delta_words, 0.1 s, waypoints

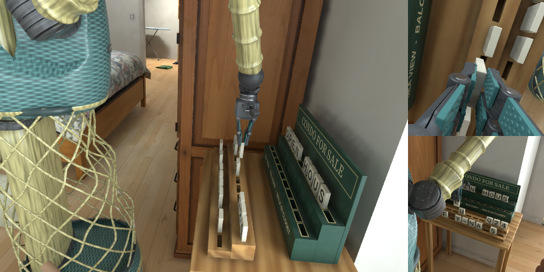R 168 416 944, -1 100 0, -100 -1 6, 12. Base. Camera 581, 2 40 92, 100 -6 0

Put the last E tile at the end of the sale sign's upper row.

R right 22 up 29 near 55 tipaway 0 close 3 B500500500
